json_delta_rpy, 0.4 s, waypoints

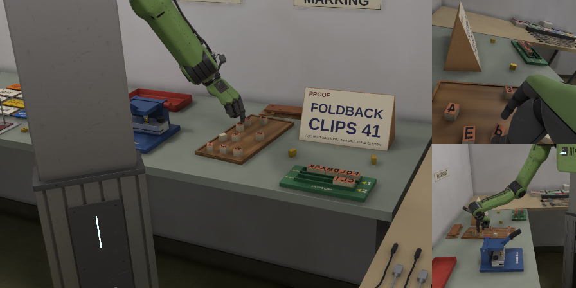R 320 -499 57, 8 -29 -95, -96 -29 1, 17, tips 15 24 124, 15 69 126, 6 44 74, -10 41 66. Base. Camera -1528 -8 813, 89 -20 -41, -24 -97 -6

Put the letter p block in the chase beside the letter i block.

{"arm": {"position": {"x": -4.9, "y": -0.4, "z": -20.1}, "rotation": {"roll": 0.6, "pitch": -0.7, "yaw": 0.1}, "grip": 0.17, "thumb": {"thumb_x": 0.1, "thumb_y": -0.2, "thumb_z": 0.0}, "index": {"index_x": -0.2, "index_y": -0.1, "index_z": 0.0}, "middle": {"middle_x": -0.3, "middle_y": 0.1, "middle_z": -0.4}, "ring": {"ring_x": 0.0, "ring_y": 0.0, "ring_z": 0.1}}}
